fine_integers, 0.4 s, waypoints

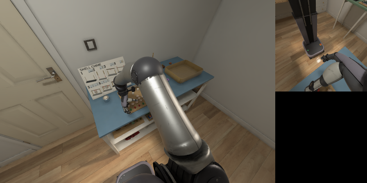R 455 -140 976, -15 -65 -75, -43 72 -54, 81, tips 13 -11 103, 20 89 104, 5 90 105, -9 34 56. Base. Head -23 47. Camera 124 -32 1503, 62 -27 -74, -39 -92 0
45454,-14048,97609,5244,-26415,9325,8060,1261,-1057,10322,1976,8896,10429,549,8960,10529,-858,3387,5577,0,0,0,-4040,8260

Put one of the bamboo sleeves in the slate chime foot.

52538,-12800,97884,-5522,-29021,5062,8060,1251,-1032,10330,1976,8897,10428,548,8961,10529,-862,3311,5599,0,0,0,-4040,8260
